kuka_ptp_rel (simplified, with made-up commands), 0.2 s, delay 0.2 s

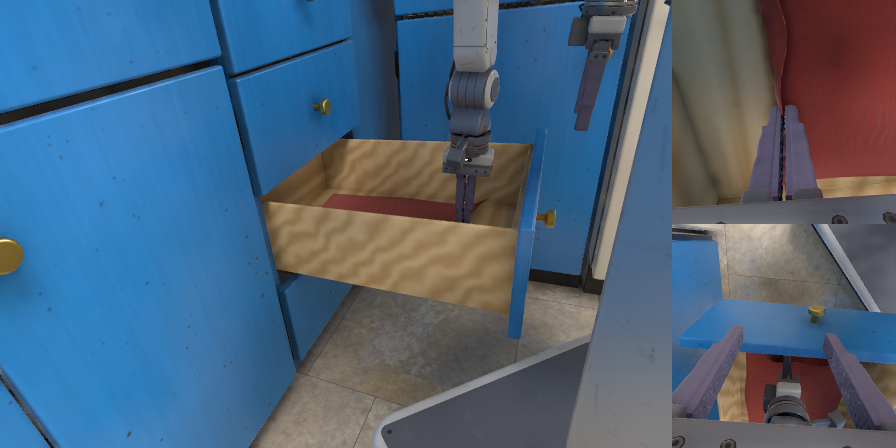R joints 0 79 139 -4 -42 -42, 472 -175 542, 6 5 -100, -70 71 -1, 78. L joints -39 108 64 -18 8 12, 580 -42 346, 3 3 -100, 70 71 4, 2. Torso joints 609. Camera -11 373 742, 85 -23 -48, -33 -94 -12

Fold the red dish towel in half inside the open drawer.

L: GRIP(0.1)
